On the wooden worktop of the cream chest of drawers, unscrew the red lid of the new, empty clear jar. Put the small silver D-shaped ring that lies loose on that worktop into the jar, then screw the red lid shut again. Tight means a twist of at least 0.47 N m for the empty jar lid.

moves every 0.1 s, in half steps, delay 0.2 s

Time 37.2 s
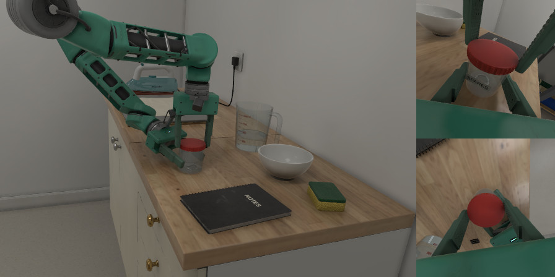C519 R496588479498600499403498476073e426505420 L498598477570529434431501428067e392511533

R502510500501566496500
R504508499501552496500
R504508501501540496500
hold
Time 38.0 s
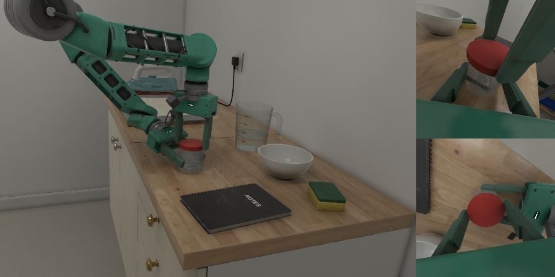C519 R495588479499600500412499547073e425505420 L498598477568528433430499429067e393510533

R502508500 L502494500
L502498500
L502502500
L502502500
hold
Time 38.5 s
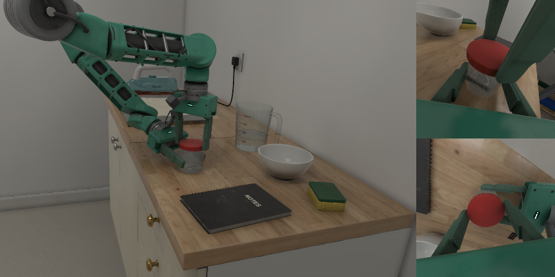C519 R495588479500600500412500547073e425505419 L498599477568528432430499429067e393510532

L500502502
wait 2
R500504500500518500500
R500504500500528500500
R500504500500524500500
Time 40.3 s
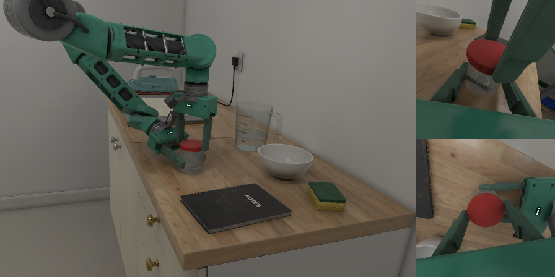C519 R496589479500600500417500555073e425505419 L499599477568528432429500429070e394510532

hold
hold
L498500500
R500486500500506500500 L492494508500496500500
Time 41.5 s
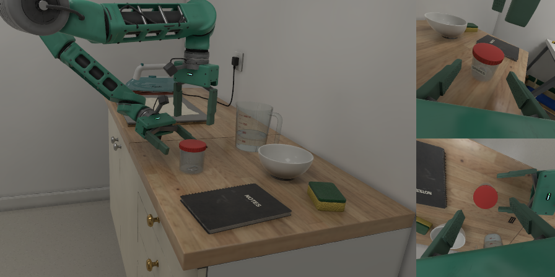C519 R495567479501600501419500558098e423503418 L488591487569528433431500428098e376509535

hold
hold
hold
hold
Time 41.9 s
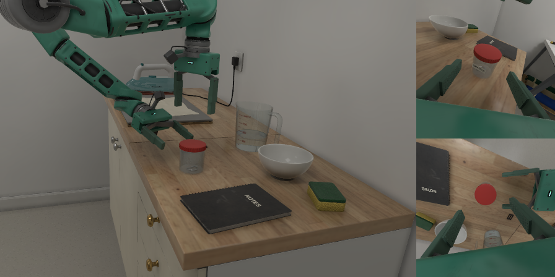C519 R495562479501600500419500558098e423502418 L486589489569528434431500428098e371508534

hold
hold
hold
hold
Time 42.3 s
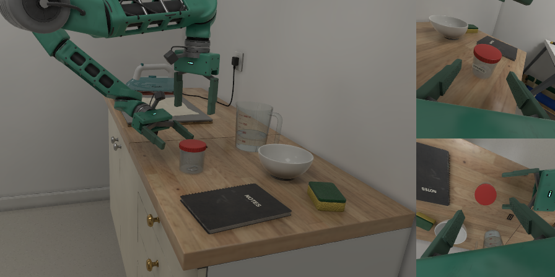C519 R495562479500600500419500558098e423502418 L486589489569528433431500428098e371508534

hold
hold
hold
hold
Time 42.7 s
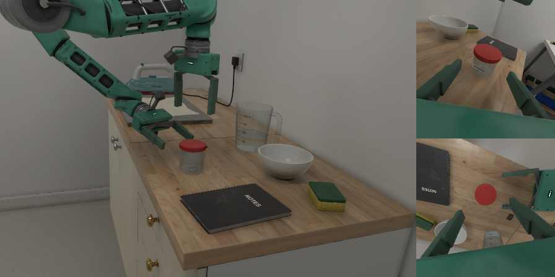C519 R495562479500600500419500558098e423502418 L486589489569528433431500428098e371508534

done
